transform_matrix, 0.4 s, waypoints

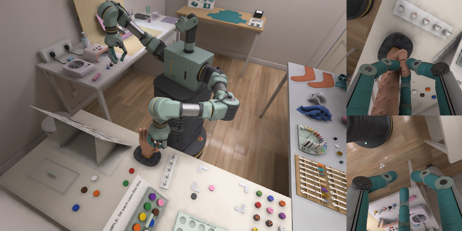R 375 -251 322, 0 1 -100, 74 -67 -1, 28, tips 0 -22 147, 19 11 147, -19 11 146. L 569 243 164, 5 -5 -100, 21 98 -4, 10, tips 0 12 145, 10 -11 144, -12 -4 145. Base. Camera 891 552 844, -55 -40 -73, -63 77 6
right matrix: 0.670 0.742 -0.003 0.375 0.742 -0.670 0.005 -0.251 0.002 -0.006 -1.000 0.322; gripper: 0.028; thumb: 0.000 -0.022 0.147; index: 0.019 0.011 0.147; middle: -0.019 0.011 0.146
left matrix: -0.977 0.210 0.048 0.569 0.207 0.977 -0.053 0.243 -0.058 -0.042 -0.997 0.164; gripper: 0.010; thumb: 0.000 0.012 0.145; index: 0.010 -0.011 0.144; middle: -0.012 -0.004 0.145
base: 0.000 0.000 0.000

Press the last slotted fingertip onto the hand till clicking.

right matrix: 0.670 0.742 -0.002 0.375 0.742 -0.670 0.006 -0.251 0.003 -0.005 -1.000 0.322
left matrix: -0.993 0.110 0.035 0.570 0.110 0.994 -0.007 0.238 -0.036 -0.003 -0.999 0.166; gripper: 0.000; thumb: 0.000 0.006 0.142; index: 0.003 -0.004 0.141; middle: -0.003 0.000 0.141
